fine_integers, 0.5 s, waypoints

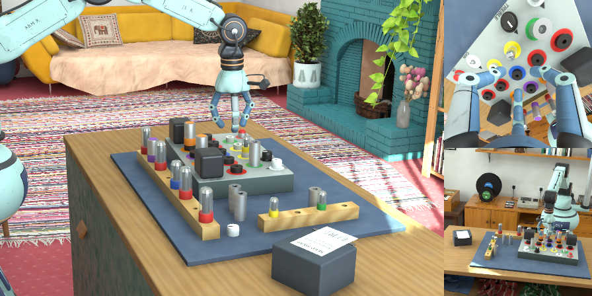R 622 -148 153, 3 0 -100, -97 -25 -3, 47, tips 0 -32 146, 28 15 146, -27 16 146. Base. Camera -61 -1744 646, 36 88 -31, 93 -37 1
62204,-14804,15317,-24665,19157,-418,4715,0,-3160,14643,2763,1549,14596,-2706,1602,14613,0,0,0

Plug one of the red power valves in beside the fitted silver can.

51839,-31536,15475,-24780,19230,-300,4725,0,-3142,14631,2772,1566,14594,-2724,1603,14612,-5,-8,-1
